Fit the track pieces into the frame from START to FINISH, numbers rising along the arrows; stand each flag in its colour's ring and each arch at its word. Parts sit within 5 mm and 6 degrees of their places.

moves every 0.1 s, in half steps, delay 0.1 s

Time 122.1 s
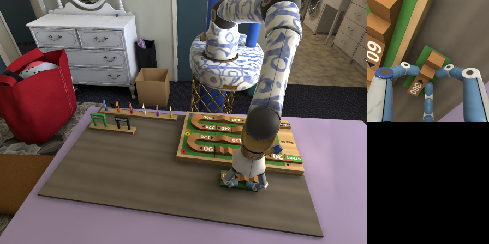C540 R549647353502599510485510402032t500473634i519513634m481513634e566540412

Rt500507496i493494494m508494494
Rt500508497i492494495m509493494
R500496500t500509496i492494495
R500486500
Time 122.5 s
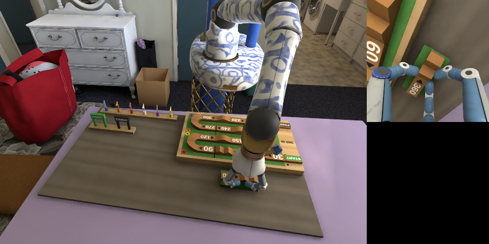C540 R549647353502599510485510402026t500473633i515511631m487511631e566540412

R501470504
R506444513
R512426525
R524426549e531424544
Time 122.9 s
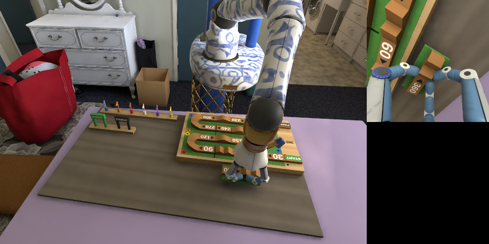C540 R549639355502599510485510402024t500474633i512512630m488511631e567535414

R538442572500500500500e543422555
R552466595498500501500
R561486610
R564496620500500500500i498493497
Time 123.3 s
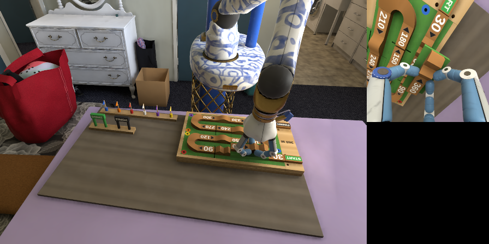C540 R558629371502600508485508401024t500474633i512512630m488511631e574518425

R567500621500500500500
R567502621498500501500e536448577
R564504618
R556516606501500502500
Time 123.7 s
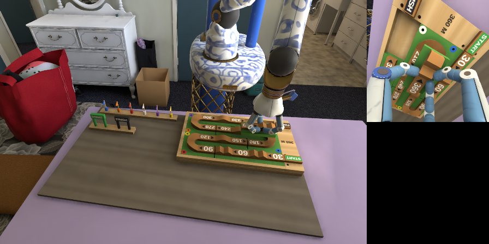C540 R571629396502600506485506401024t500474633i512512630m489511631e581505441

R546530588
R532534561500500500500
R521526537
R510512518
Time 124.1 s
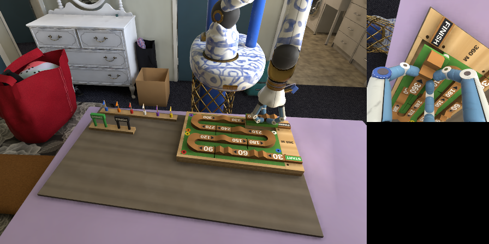C540 R579635412501600505485505401024t500474633i512512630m489511631e585501449

hold
hold
hold
R499500498
R497504499497500505500
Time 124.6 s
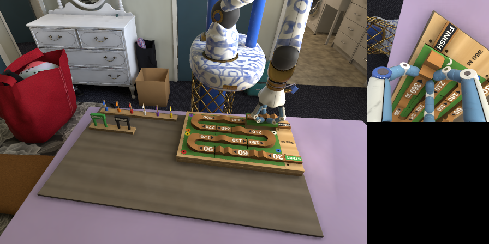C540 R580636414501600505485505401024t500474633i512512630m489511631e585502449

R497506499497500509500
R500508500497500509500
R500510500
R498512501
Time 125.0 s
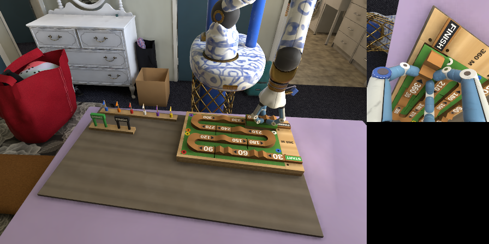C540 R579637413496600503485503401024t500474633i512512630m489511631e589503450

R498512501
R500510500m502492497
R500510500
R500510500
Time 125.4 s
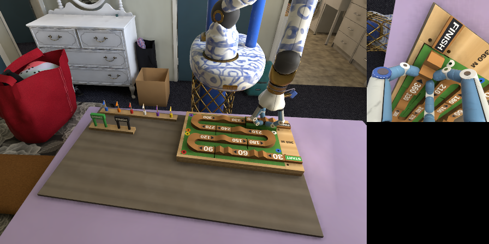C540 R579640413496600503485502401024t500474633i512512630m489511631e589505448

R500512500
R500510500
R500508500
R500506500
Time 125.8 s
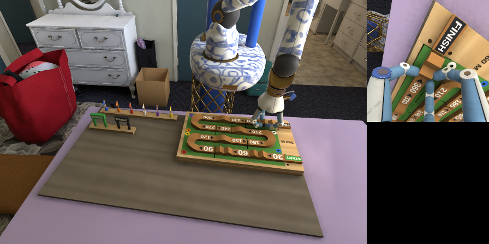C540 R579642413496600503485502401024t500474633i512511630m489511631e589506447

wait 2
Rt500506498i498496499m502496498
R500500500t500501500i500499500m500499500
Rt500499500i501500500m499500500
Rt500498500i502501500m498501500
R498498501t500498500
R498496501t500498499i503501500m497502500
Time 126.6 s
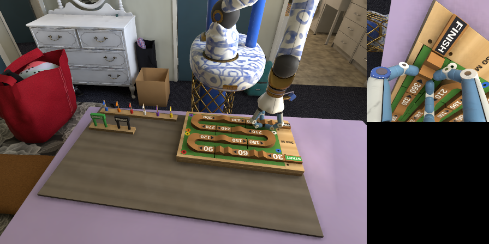C540 R579642413496600503485503401026t500472633i513512630m488512631e589507446

R500488500t500494500i509504501m491504501
R500478500t500495501i511504501m488504501
R500462500t500498500i510503502m489503502
R500448500t500502499m493501501
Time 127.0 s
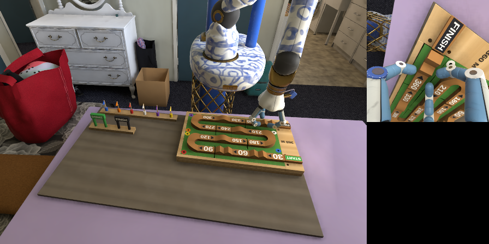C540 R579639413496600503485502401042t500466633i522516631m479515632e589505448

R501442502t500503499i503500501m496500501
R500442500
R500456500i501500500e496480533
R500472500i501500500e499488523
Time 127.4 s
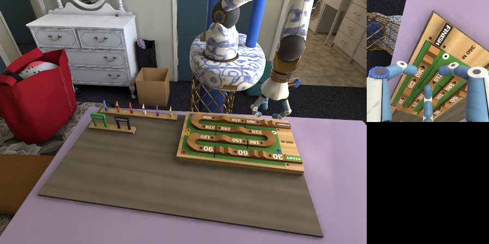C540 R579627413496600503485502401045t500469632i526516632m474515633e587498456

R500486500e501496510
Re501500504
hold
hold
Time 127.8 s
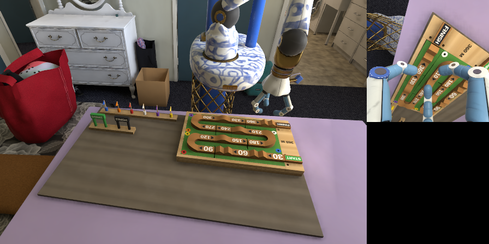C540 R579625413496600503485502401046t500469632i526516632m473515633e586496459

hold
Rt500494506i506503506m494503506
Rt500479514i519511514m481511514
Rt500465515i530517515m470517515
Rt500457508i535520509m466520509
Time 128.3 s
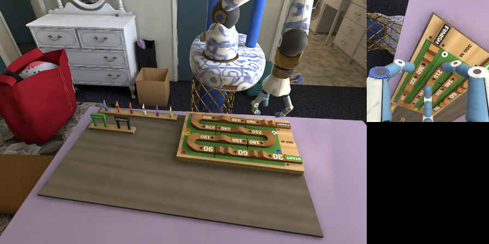C540 R579625413496600503485502401070t500457642i537522642m463522642e586497459

Rm476514502
Rt500482498i517509498m483510498
hold
hold
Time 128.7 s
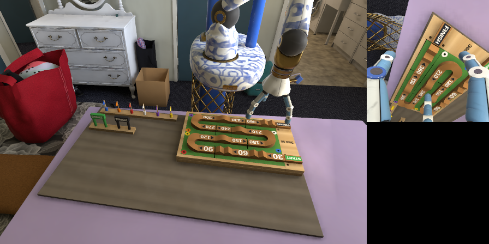C540 R579625413496600503485502401142t500419647i568539647m432539647e587497459

R496488501
R490476501t500505500i497499500m502499500
R480476504t500515500i492496500m507496500
R473484507t500513500i489494500m510494500
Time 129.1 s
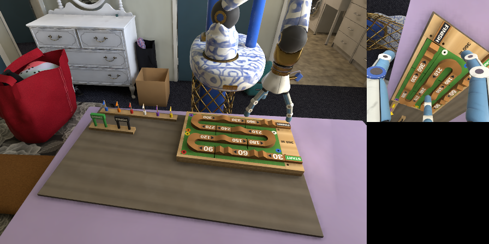C540 R578622413496600503485502401142t500421647i569540647m430540647e585495461

R463492510t500510500i490494500m509494500
R457496510499500498500t500505500i490494500m509495500
R453500509t500504500i490494500m509495500
R451500510t500504500i490494500m509495500
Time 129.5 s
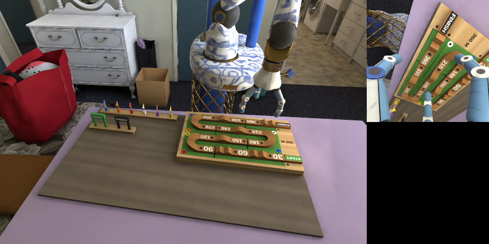C540 R570620415497600503485502401116t500434647i556532647m442533647e580492461

R451500512t500505500i490494500m509495500
R453500511t500507500i490494500m509495500
R453500511t500508500i490494500m509495500
R453500511500500500500t500508500i490494500m510494500
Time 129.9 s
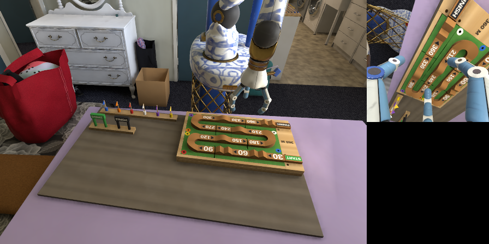C540 R560620417497600503485502401094t500441647i544526647m453527647e574490459

R453500511t500508500i490494500m510494500
R451500512t500508500i490494500m510494500e481496494
R451500512t500508500i489494500m510494500e481496494
R453500509t500510500i489494500m511494500e479496494
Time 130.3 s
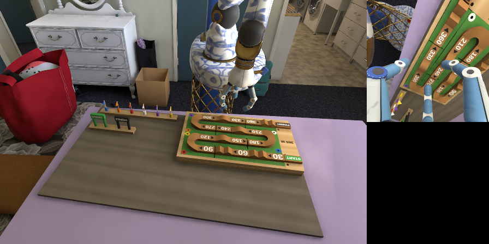C540 R550620419498600502486502401070t500451647i533519647m464521647e569489458

R453500511t500512500i489494500m511494500e477496493
R453500511498500501500t500512500i489494500m511493500e475496493
R453500511t500512500i495497500m511493500e474496492
R451500512500500500500t500513500i495497500m506497500e474498492
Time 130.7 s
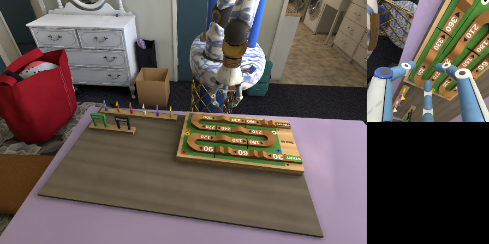C540 R540620421498600502486501401042t500464647i521512647m476514647e564488456

R451500512t500513500i497498500m506497500e476500491
R453500511500500500500t500504499i498498499m503499499e477500493
R453500511t500503498i493496497m508495497
R453500511t500503500i499499500m501499500
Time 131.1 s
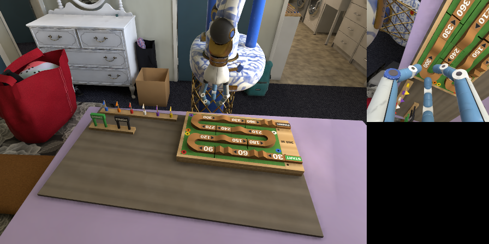C540 R530620423499600501486501401027t500476646i517510647m483510647e558488455

R451500512500500500500t500503500i498499499m503498499
R453500509t500506498i495497497m505497497
R453500509t500510496i488494494m512493494
R453500511t500499500i502501501m498501500
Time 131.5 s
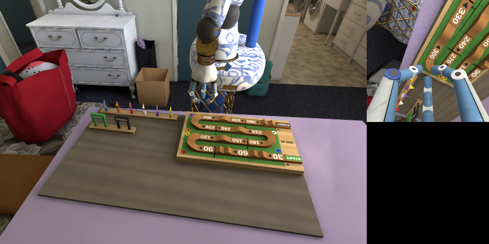C540 R521621425499600501486501401016t500481645i513507644m488507645e552488453

R451500512t500500501i500500501m500500501
R451500512498500501500t500496503i508505504m491505504
R453500511
R453498511
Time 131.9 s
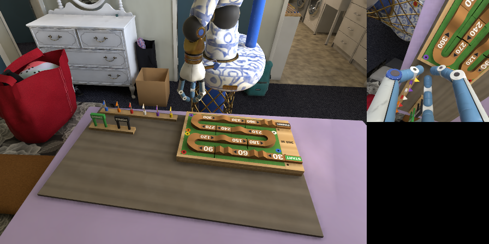C540 R511621428499600501486500401017t500481646i513508645m487507645e546488451

R453498511500500500500
R451500512
R451504512
R455512510e472514478
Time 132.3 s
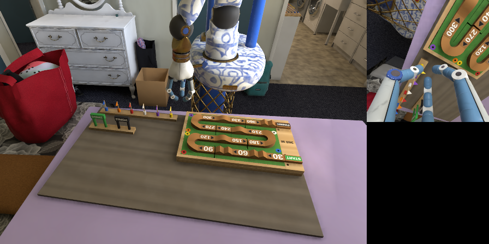C540 R501621430500600500486500401022t500481647i516509646m484509646e540489450

R461528509500502500500e465522469
R467540509e458526467
R475538506e460524475
R485528505e472516486
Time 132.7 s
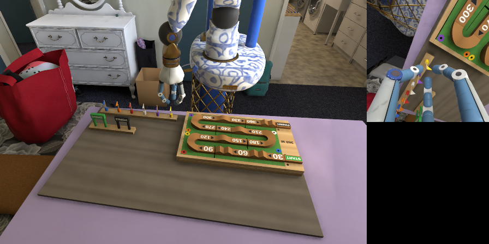C540 R493627431500600501485501401022t500481647i516509646m484509646e533493444

Re485508494
hold
R500500500
hold
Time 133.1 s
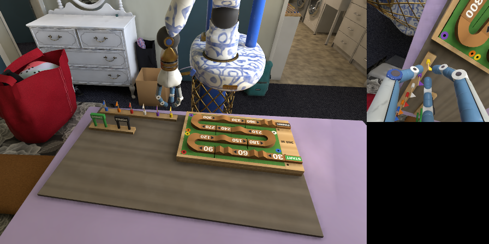C540 R492629432500600500485500401022t500481647i516509646m484509646e529495442

hold
R501506497500498500500
R501516497
R499528498
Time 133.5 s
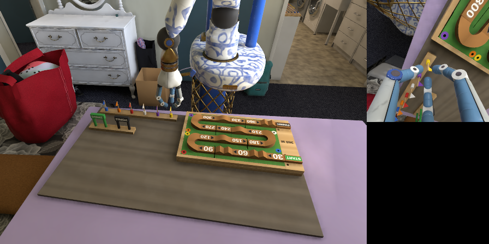C540 R492630431500600500486500401022t500481647i516509646m484509646e529495442

R500538500
R500542500
R500538500497500499500
R500530500
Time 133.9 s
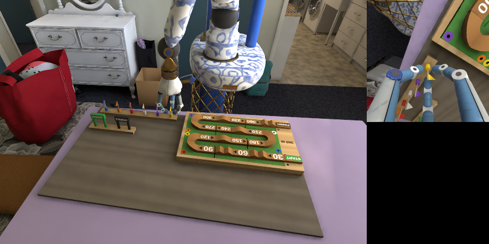C540 R492638431500600501486501401022t500481647i516509646m484509646e523500439

R500522500t500503500i499499500m502499500
R500512500t500505500i497498500m504498500
R500506500t500505500
Rt500505500i497498500m504498500
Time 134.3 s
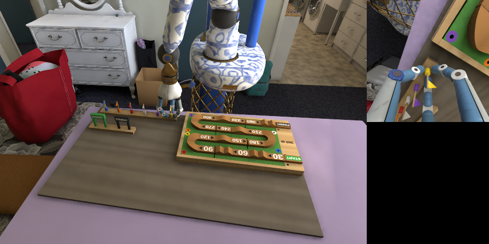C540 R492642431501600500486500401017t500484647i514509646m486508646e517503438

Rt500505500i496498500m504498500
Rt500505500m504498500
Rt500505500i496498500m504498500
Rt500502499i498499499m502499499
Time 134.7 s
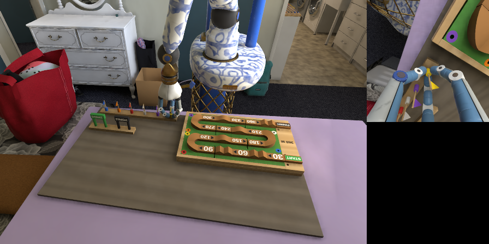C540 R492643431501600500486500401010t500489647i512507647m489507647e517503438

Rt500505497i494496497m506496496
R500498500t500508495i491494494m510494493
R500488500m510494494
R502476499500502500500t500507496
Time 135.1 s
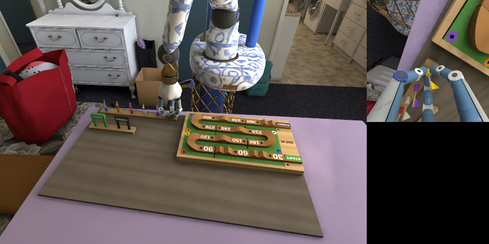C540 R492642431501600500486500401007t500490647i511506646m490506646e517503438

R504458494500508500500m509495495
R506444487500518500500e569474505
R512452477500532500500
R517470469502546499500
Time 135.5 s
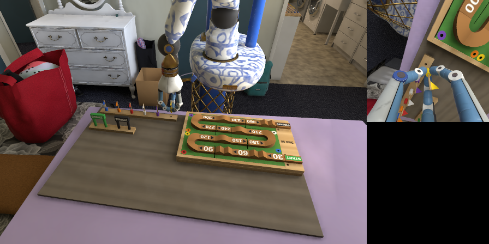C540 R493633430501600499477499403007t500489646i511506646m490506646e526498440

R521486460502560499500
R524496452500570500500
R526500450500574500500
R526500450500576500500
